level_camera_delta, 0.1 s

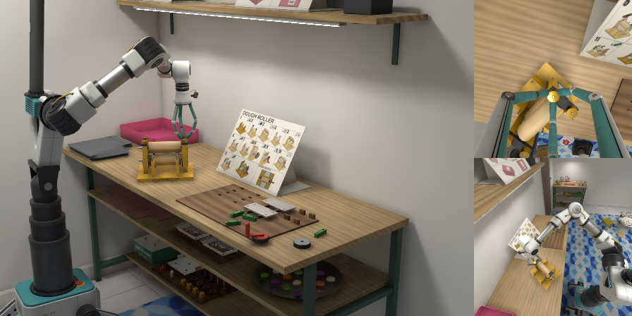R -241 695 2594, 0 100 0, 32 0 -95, 20, tips 0 -15 199, 15 8 199, -15 8 200. Base. Camera 1663, 0 29 96, 100 1 0

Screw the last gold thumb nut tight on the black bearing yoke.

R501500500500492499501t500499500i501501500m499500500 B500500500
